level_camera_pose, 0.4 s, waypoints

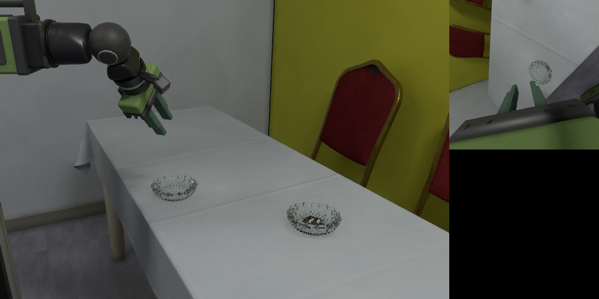R -142 268 887, 24 76 61, -28 66 -70, 31. Camera 1246, 0 35 94, 100 0 0
R464567472524576561472566430031

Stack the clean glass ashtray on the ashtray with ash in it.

R464594472
